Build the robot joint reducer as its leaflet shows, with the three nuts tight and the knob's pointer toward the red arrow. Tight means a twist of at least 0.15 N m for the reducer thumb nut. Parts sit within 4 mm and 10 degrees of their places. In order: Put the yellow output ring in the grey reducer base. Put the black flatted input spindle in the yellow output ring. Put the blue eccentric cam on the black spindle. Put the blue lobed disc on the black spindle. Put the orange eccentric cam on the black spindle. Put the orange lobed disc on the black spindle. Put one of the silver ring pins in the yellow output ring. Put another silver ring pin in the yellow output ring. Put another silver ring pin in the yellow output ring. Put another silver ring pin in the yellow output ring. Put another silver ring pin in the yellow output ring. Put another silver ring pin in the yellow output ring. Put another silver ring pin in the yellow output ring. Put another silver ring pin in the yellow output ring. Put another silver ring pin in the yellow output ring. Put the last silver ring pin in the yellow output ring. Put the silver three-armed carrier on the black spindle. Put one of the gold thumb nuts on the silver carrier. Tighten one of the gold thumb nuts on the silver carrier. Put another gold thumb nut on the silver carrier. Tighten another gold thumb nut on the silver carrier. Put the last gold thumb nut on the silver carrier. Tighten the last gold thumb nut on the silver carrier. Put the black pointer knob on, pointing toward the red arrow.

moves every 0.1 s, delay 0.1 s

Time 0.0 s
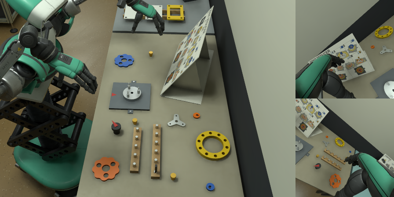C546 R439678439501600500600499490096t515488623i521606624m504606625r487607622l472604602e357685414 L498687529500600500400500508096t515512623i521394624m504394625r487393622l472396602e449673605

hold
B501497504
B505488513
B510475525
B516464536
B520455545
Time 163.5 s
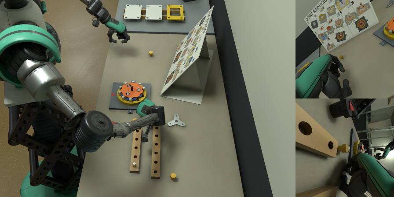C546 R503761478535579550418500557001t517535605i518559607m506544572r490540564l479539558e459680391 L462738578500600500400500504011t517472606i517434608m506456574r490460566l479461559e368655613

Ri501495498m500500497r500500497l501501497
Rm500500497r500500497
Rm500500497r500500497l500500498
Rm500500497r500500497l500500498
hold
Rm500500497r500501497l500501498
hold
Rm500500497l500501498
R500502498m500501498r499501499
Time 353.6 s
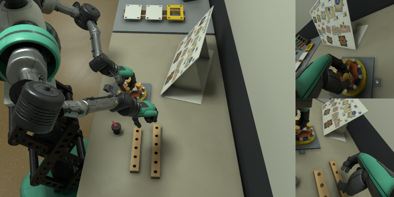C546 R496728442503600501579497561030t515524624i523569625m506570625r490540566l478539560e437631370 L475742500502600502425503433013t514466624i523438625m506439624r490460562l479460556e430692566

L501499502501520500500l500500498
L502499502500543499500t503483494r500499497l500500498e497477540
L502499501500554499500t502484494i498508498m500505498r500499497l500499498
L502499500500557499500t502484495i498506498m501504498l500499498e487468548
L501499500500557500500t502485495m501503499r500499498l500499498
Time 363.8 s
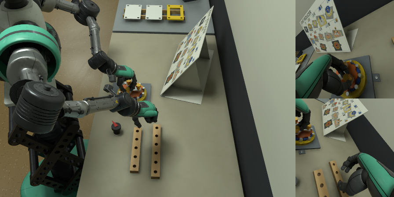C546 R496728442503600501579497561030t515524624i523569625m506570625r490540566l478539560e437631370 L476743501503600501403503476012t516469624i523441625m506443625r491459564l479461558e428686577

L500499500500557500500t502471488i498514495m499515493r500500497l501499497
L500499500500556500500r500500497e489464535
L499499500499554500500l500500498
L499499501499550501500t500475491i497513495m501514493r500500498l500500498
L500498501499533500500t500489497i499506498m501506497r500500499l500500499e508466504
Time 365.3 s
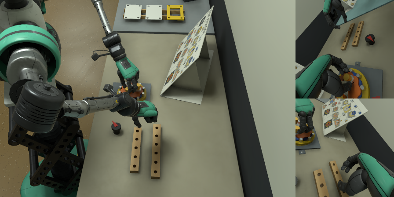C546 R496728442503600501579497561030t515524624i523569625m506570625r490540566l478539560e437631370 L475742501503600498436503577027t516474624i524433625m506431625r491460564l479461558e426663592

L499501500500485501500t499500500r500500502l500500501
L499501500500465501500r500500502
L500500500500452499500
L501498499500446498500e504538477
L501499499500444499500t500496500i500504500m500506499
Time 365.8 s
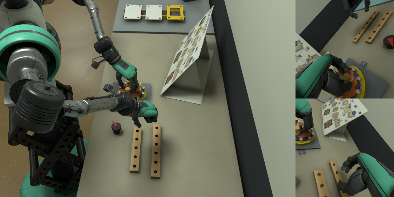C546 R496728442503600501579497561030t515524624i523569625m506570625r490540566l478539560e437631370 L475743501503600499403503524027t515474624i524433625m506432626r490460566l478461559e424678587

L500499499500443499500e515532457
L500500499500443500500t500496500i500504500m500505500
L499500499501444500500t500496500i500504500m500504500
L498500500501456500500t500501500i500504500m500504500e507520458
L498499500501478500500i500504500m500505500
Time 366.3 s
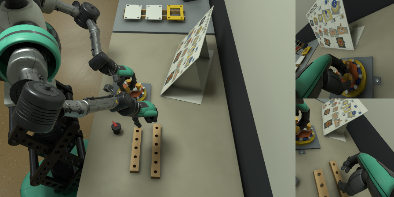C546 R496728442503600501579497561030t515524624i523569625m506570625r490540566l478539560e437631370 L475742501503600501426503433016t515470624i524438626m507439625r490460566l478461559e429693565

Lt501494499i499503499m500503499r500500499
Lt502481494i498508497m499508496r500500497l501500498
L500500500501513500500t503471489i498514495m499513493
L501500500501535500500i498514494r500500497l501500497
L501499500500550499500t502481493i498511496m500508496r500500497e493474547
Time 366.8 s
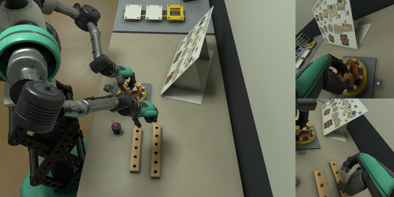C546 R496728442503600501579497561030t515524624i523569625m506570625r490540566l478539560e437631370 L475743501502600503420504440012t515467624i524439625m506442625r490460564l479461557e430693565

L501499500499556500500t503478491i497512495m499510495r500500497l501500498
L501499499500557500500t504475490i497513495m499511494r500500497l500500498e486467546
L501499499500557500500t504472488i498515494m499512493r500500497l500500498
L500499499500555500500m500512494l500500498e492463529
L499499499499552500500r500499498l500499498
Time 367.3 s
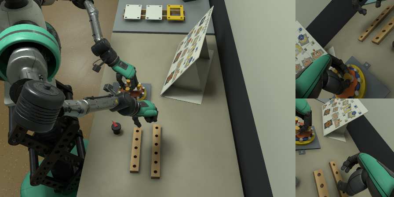C546 R496728442503600501579497561030t515524624i523569625m506570625r490540566l478539560e437631370 L476743501503600500412503547011t514467623i524439625m506442624r490460559l479461554e424673590

L499498499499544500500t502481493i498510496m500508496
L499498499498523500500t500496499i499502499m499502499r500500501l500500501
Lt499501500i499500500m499499500
Lt499502500i499499500m500498500
L499498499t499502500i500498500m500498500
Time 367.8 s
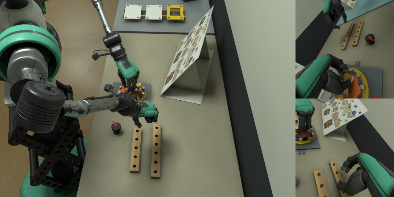C546 R496728442503600501579497561030t515524624i523569625m506570625r490540566l478539560e437631370 L476743501502600497436504577015t515469624i524437625m505440625r491460559l479460554e425663592

L499498499t500502500i500498500m500498500
L499498499t500504500i500496500m500495500r500500502l500500501
Lm501494500l501501502
L500499500m501494500l501501503
Lm501497500r500500502
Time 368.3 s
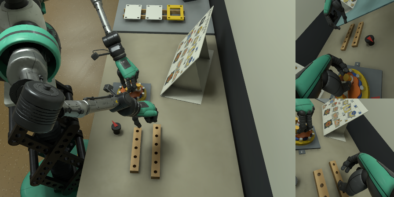C546 R496728442503600501579497561030t515524624i523569625m506570625r490540566l478539560e437631370 L475742501502600497436504577025t515473624i524433625m506433625r491460561l479461556e425663592

Lr500500502l500500502
Lm500501500r500500502l500500502
L500500500500499500500r500500502
L500501500501485500500
L500502500501465501500r500500502l500500501e493531496
L501502501500451500500
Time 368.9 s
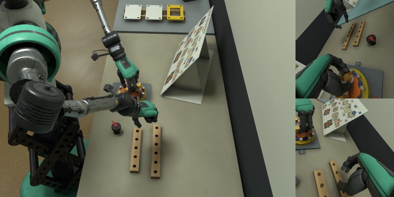C546 R496728442503600501579497561030t515524624i523569625m506570625r490540566l478539560e437631370 L475742501502600499425502566026t515473624i524433625m506433625r491460565l479461559e424670592

L501500500500446499500r499499501e504538477
L500500499500444499500t500497500i500504500m500504500
L500500499500444499500e515532457
L500500499501443499500i500504500m500504500
L499499499501443500500t500498500i500504500m500504500
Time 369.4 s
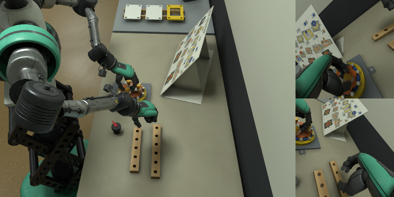C546 R496728442503600501579497561030t515524624i523569625m506570625r490540566l478539560e437631370 L476743501503600500402503483021t515471624i524436625m506436625r490460566l479461559e427685579

L498499499501456500500t501502500i500504500m500504500e507521458
L498500500501478500500i500504500m500504500
Lt500501500i500501500m501500500
Lt501487498i499506498m500505498r500500499l500499499
L499500500501513500500t502475493i498511496m499510495r500500497l501500498
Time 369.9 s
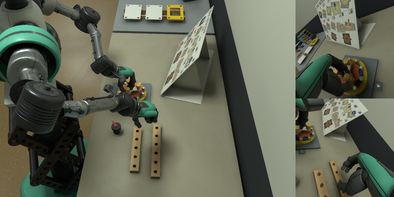C546 R496728442503600501579497561030t515524624i523569625m506570625r490540566l478539560e437631370 L475742501503600502429503429018t515472624i524439626m507440625r490460566l479461559e430694563

L500500499501535500500t503470488i497515494m499514493l501500497
L501500500500551500500t502477491i497514495m499510495r500500497l501499497e493473547
L501499500499556500500t501475490i497515494m500510495r500500497l501499497
L502499499499557500500t500474489i497516494m500510495e486467546
L501499498500557500500t497474488i498517493r500500497l500500498
